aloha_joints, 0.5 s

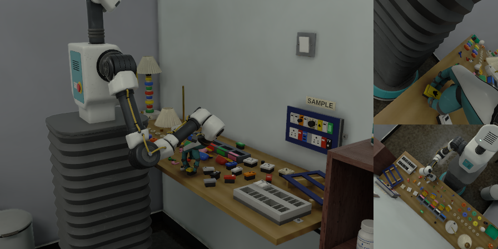R joints -2 24 118 67 -113 -81, 293 -221 39, 0 0 -100, -33 94 0, 19, tips 15 30 124, 24 64 125, 7 64 125, -10 40 63, -21 39 57. Torso joints 437. Base. Camera -558 -1602 682, 50 83 -27, 86 -52 -1
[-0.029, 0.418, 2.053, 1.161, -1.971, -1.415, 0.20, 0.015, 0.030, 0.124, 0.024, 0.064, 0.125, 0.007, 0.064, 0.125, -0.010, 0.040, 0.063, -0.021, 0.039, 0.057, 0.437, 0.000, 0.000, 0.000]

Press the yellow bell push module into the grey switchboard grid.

[-0.018, 0.663, 2.157, 1.392, -1.800, -1.154, 0.05, 0.016, 0.044, 0.120, 0.023, 0.058, 0.124, 0.006, 0.057, 0.123, -0.010, 0.041, 0.057, -0.021, 0.039, 0.052, 0.437, 0.000, 0.000, 0.000]
